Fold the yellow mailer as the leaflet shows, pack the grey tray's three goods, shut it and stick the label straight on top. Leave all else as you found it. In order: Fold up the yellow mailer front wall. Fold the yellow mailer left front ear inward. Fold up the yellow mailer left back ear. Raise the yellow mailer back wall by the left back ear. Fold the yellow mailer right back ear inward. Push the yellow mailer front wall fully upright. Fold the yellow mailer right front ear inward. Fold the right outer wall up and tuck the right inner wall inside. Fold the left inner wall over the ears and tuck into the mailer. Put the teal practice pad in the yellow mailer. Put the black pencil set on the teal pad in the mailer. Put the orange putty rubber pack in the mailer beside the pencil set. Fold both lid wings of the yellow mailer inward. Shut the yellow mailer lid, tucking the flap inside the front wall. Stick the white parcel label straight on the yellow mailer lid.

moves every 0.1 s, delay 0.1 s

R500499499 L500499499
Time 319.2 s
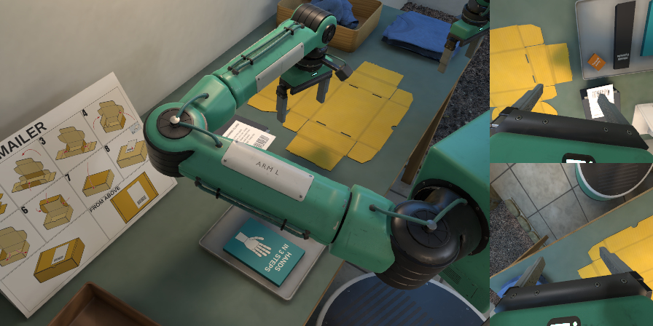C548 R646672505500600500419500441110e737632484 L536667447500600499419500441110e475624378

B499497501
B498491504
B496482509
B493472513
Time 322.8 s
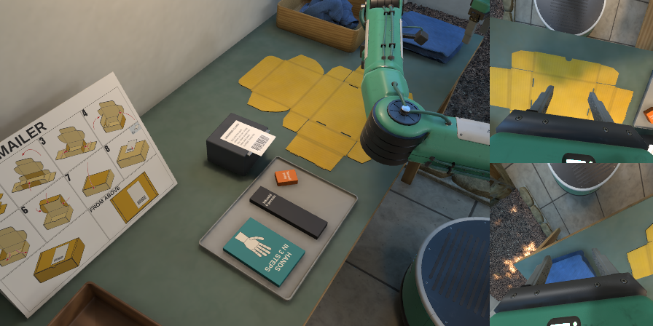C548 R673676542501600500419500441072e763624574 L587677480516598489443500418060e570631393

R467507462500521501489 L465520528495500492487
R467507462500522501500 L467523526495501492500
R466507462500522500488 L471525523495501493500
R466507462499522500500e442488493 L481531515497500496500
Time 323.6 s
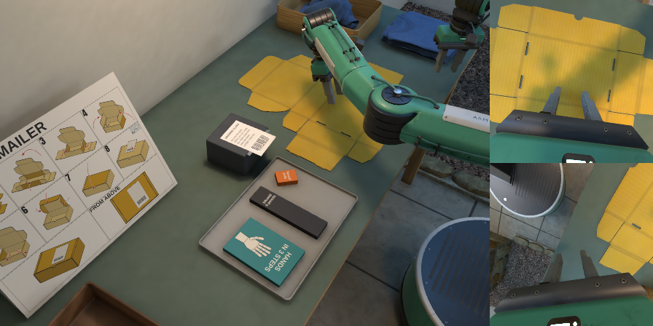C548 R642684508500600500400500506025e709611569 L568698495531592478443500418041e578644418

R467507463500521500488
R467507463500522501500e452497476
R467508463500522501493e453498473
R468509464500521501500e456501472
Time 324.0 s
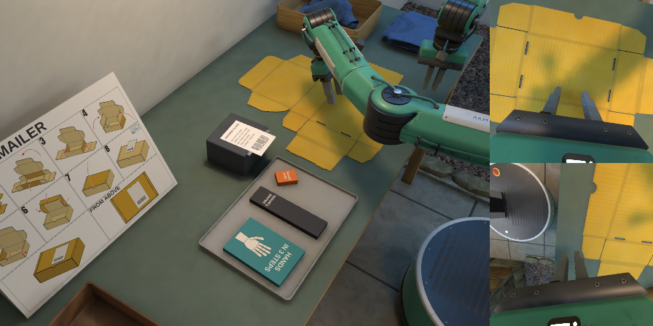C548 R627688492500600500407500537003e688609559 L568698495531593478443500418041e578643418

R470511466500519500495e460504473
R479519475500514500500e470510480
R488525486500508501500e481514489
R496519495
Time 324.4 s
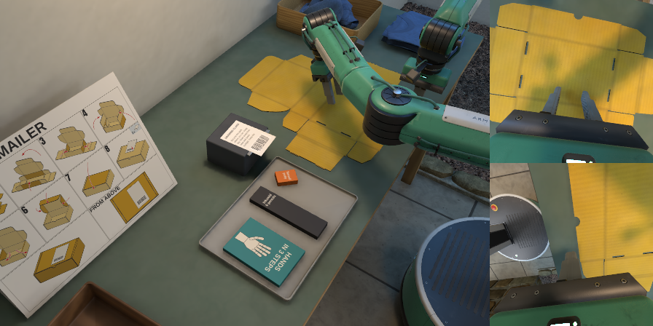C548 R618694481501600501417500555000e676611550 L568698495531593479443500418041e578643418

R500506499500501501500
hold
R501499500
hold
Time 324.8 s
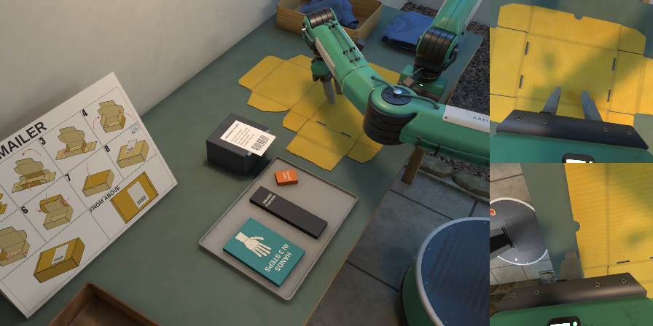C548 R617698481500600501418500557000e673613549 L568698495531593479443500418041e578643418

hold
R501498500
L502498499
hold
hold
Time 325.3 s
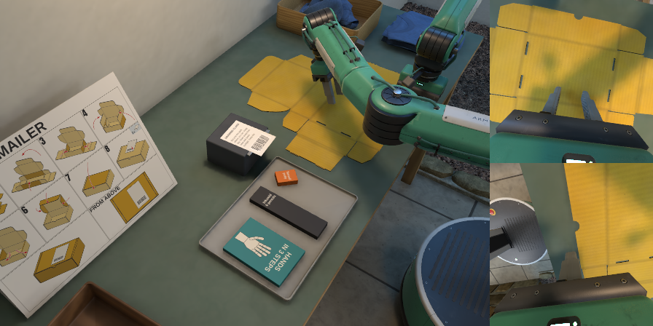C548 R617698481500600501418500557000e673613549 L568698495531593478443500418041e578643418

hold
R501506500 L500505499
R501511500 L500510499
R500509500 L501512500e502504504
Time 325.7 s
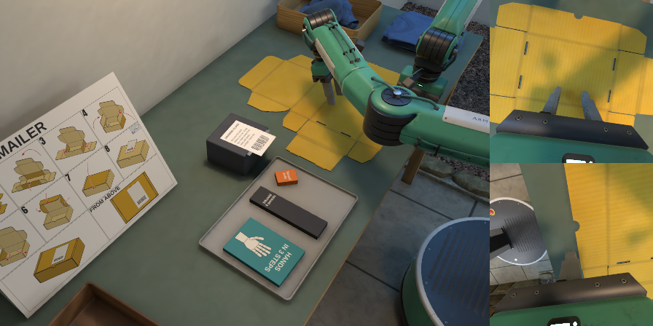C548 R617700481500600500418500557000e673615549 L568700495531593478443500418041e578645418

R500503500 L501510500
hold
L501500499
hold
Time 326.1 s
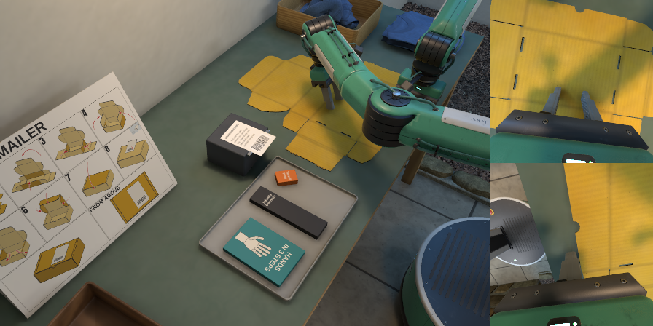C548 R617701481500600501418500557000e673616549 L568703495531593478443500418041e578645418

hold
L501500500
L501502500
L501505499
L501507499
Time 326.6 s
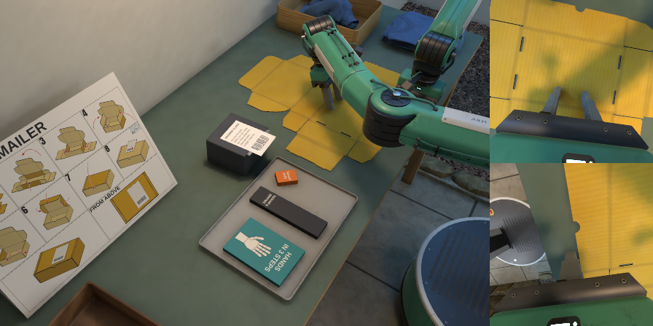C548 R617701481500600501418500557000e673616549 L568703495531593479443500418042e578645418

L501510499
L501512499
L501514499
hold
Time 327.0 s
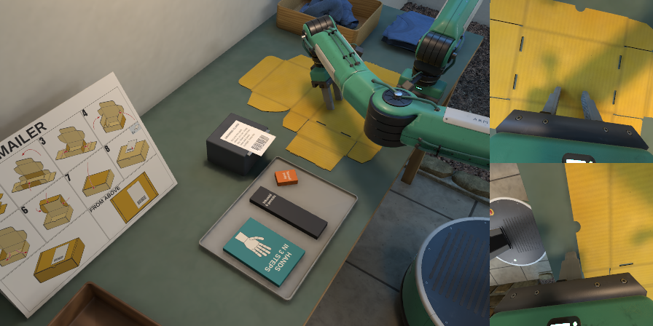C548 R617701481500600501418499557000e673616549 L568703495531593479443500418042e578646419

hold
R498505501499500500500 L501515499
R496510503 L501516499
R494508505
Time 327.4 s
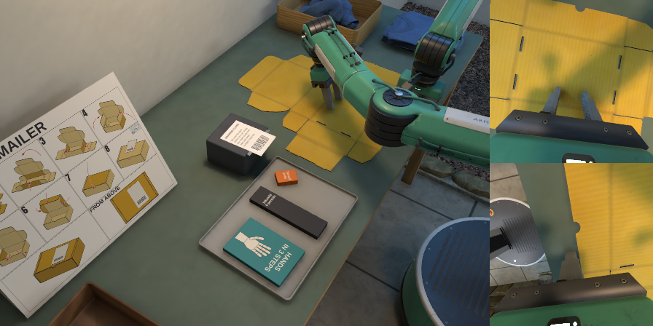C548 R617702481500600500418500557000e673617550 L568703495531593479443500418042e579646419

R493503505
R494500504
R495500503500500500500
hold
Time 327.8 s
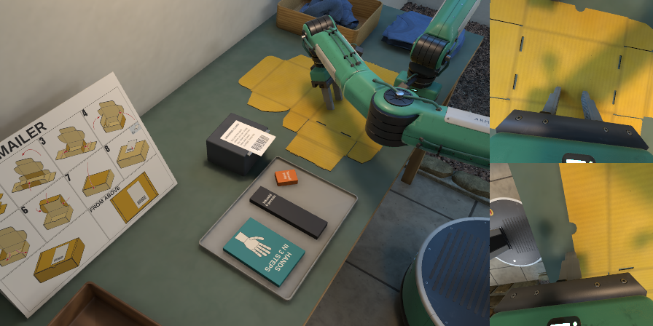C548 R616704482501600499418501557000e672619550 L568703495531593479443500418042e579646419

hold
R496496503502500502500
R495492503503500504500
R494487503504500506500e502484498 L502517498500500500500
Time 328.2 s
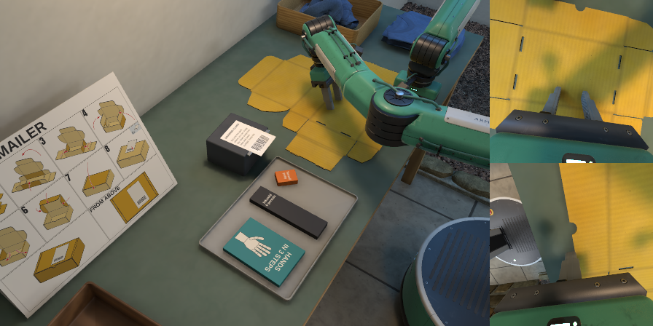C548 R616702482499600501418499557000e673617550 L568703495531593479443500418041e579646419

R493484504505500508500
R491483505505500509500
R489484506505500509500 L502517498
R483485510507501510500
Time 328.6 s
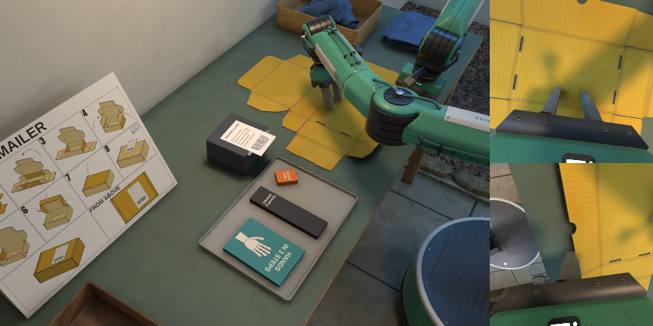C548 R614696484489599507418487556000e674611549 L568703495530593479443500418041e579645419

R478488513508500511500
R473492517505500508500
R470498520
R473502519
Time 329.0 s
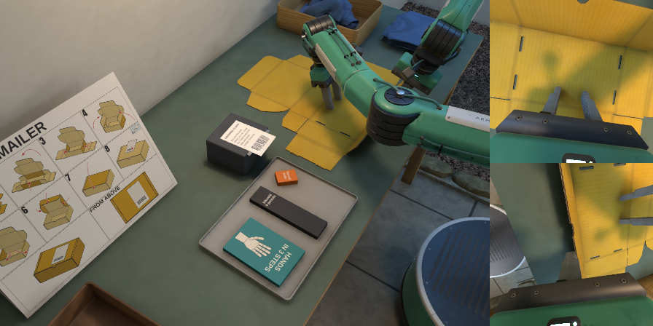C548 R606692489480597514420476555000e674607548 L567703496530593479443500418041e579645419

R475505518e496507499
R477512516501500501500e494509498
R480518514e492514498
R486522510499500498500e492517499
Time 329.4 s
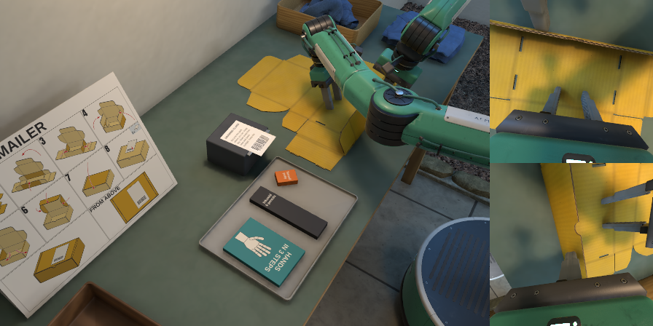C548 R596695495479597514420475555000e673610548 L567703496530593479443500418041e579645419

R490519507497500496500e493516499
R491504507498500496500
R489488510499501498500
R483477518498501497500 L503518498
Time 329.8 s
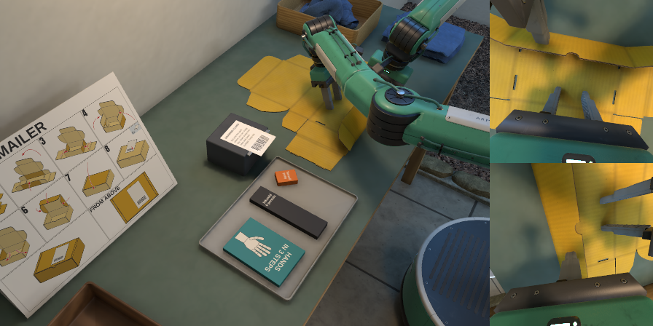C548 R593695498484598511419481556000e671614547 L567703496530593480444500417041e579645419

R481475522496500496500
R489485515497500497500 L504517497
hold
L504516497
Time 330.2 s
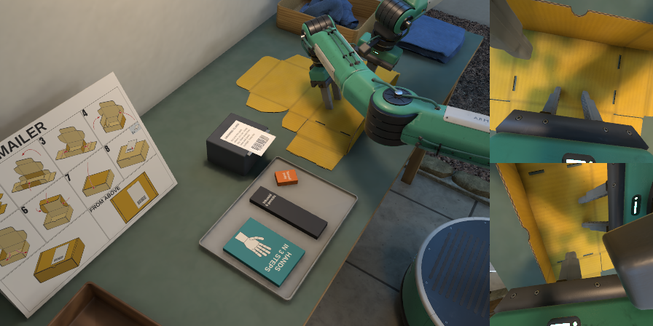C548 R588688504489599507418487556000e672613548 L567703496530593479444500417041e579645419

hold
hold
hold
R499500500
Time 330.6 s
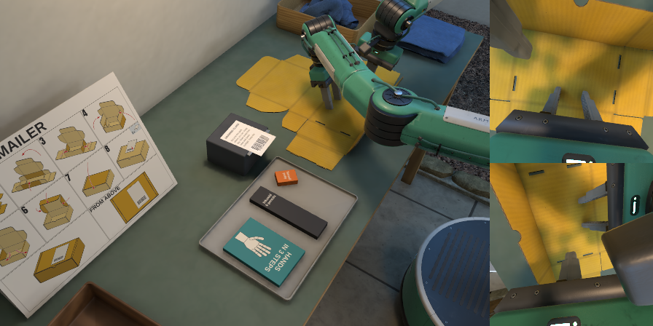C548 R588688504488599507419486556000e672613548 L567703496530593480444500417041e578645419

R499501500
hold
hold
hold
R499501501501492499510 L503505496
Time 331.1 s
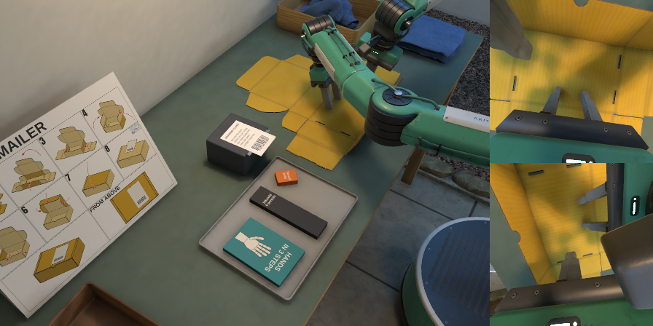C548 R588688504488599507419486556000e672613548 L567703496530593480444500417041e578645419

R498503501502483498517 L502494495
R497505501503476498500 L500477493
R498504501504470498511 L498460493
R498505502504468498500e498506500 L498454491e498476495
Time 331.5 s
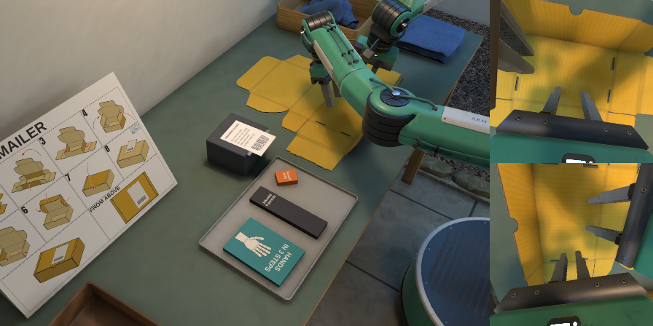C548 R586690505489599508406487532027e671615548 L567697494531593479443500418041e577644417

R497506502503468498511 L499457488501500501500
R497507502503468498500 L501468476504500503500
R497507502504467498511 L504481462506499505506
R497506502504467498500 L507493453507499506500
